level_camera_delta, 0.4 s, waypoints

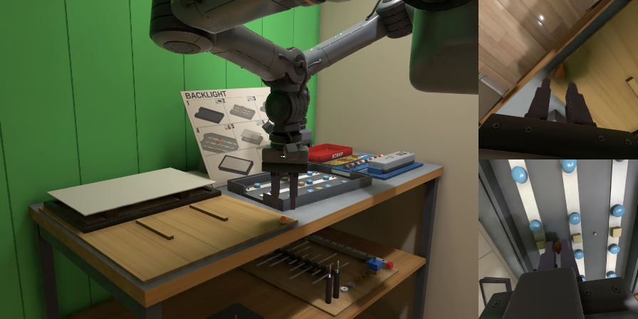R 155 298 1157, 0 100 0, 62 0 -78, 12. L 98 292 858, 0 100 0, -98 0 17, 27. Base. Camera 342, 0 22 97, 100 0 0

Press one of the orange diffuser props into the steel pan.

R500520499500500500488 L500499500 B500500500
